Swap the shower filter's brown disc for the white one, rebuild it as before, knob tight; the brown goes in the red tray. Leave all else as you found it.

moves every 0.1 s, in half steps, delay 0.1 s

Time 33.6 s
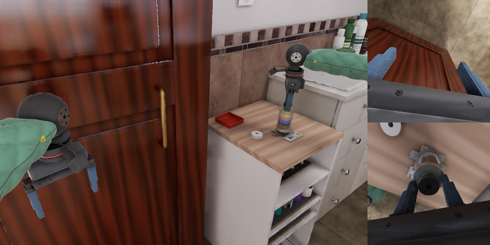C528 R610614504500600500547500588042e716571435 L433606360500600500424500435110e425568235

R500496496499616498500
R501496497499616498500e487490505
R501496497500616500500
R499496498502614499500
R500498496500614500500e487490505
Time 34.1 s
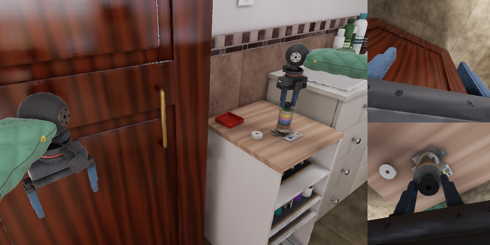C528 R610614504500600500600500507042e716571435 L433606360500600500424500435110e425568235

R499496496500616500500
R501494497500614500500
R501496497499616498500e485490506
R501496497500614500500
R499496496500614500500e488484503
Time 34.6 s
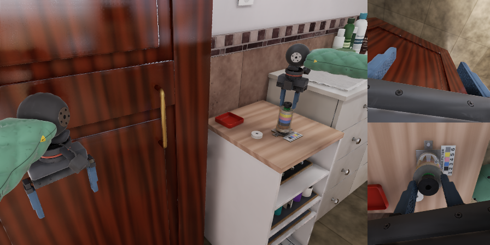C528 R610614504500600500566500425042e716570435 L433606360500600500424500435110e425568235

R499496496500612500500
R499494498500602500500
R501496497500584500500
R501496497500550500500
hold
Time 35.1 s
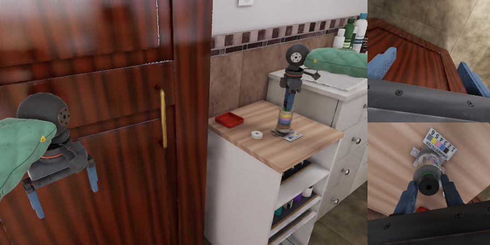C528 R610614504500600500476500403042e716568434 L433606360500600500424500435110e425568235

R499496496500504500500
hold
hold
R501496497500498500486
hold
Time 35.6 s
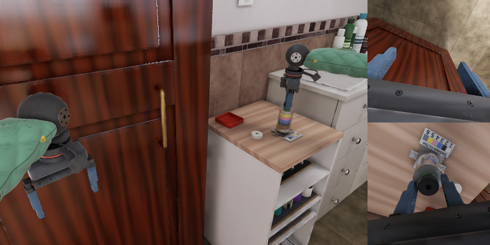C528 R610614504500600500472500404042e716568435 L433606360500600500424500435110e425568235

hold
hold
R499496496500496500500
R499496496500470500496
R499496496500438500500e487492505
R501496497500408500500
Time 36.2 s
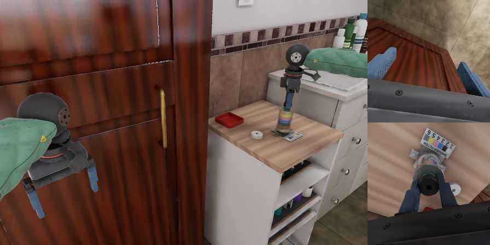C528 R610614504500600500486500401031e716568435 L433606360500600500424500435110e425568235

R501496497502392499500
R500496496500386500500e490502506
R499496496500386500500
R499496496501384502500
R500496496501386502500e488500507
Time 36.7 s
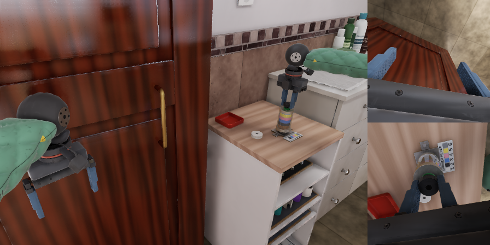C528 R610614504501600500573500431031e716570435 L433606360500600500424500435110e425568235

R500496496500386500500
R500496496500386500500
R500496496500386500500
R501496497501382502500e488500507
R501496497501384502500
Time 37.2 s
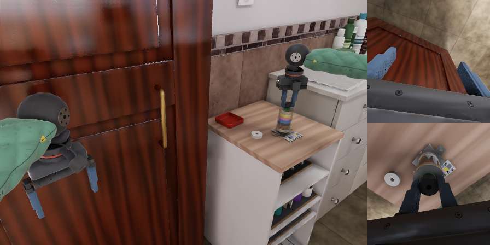C528 R610614504500600500597500525031e716571435 L433606360500600500424500435110e425568235

R501496497500386500500
R501496497500386500500e488500507
R501496497500384500500
R501496497500386500500
R501496497500384500500e490502506
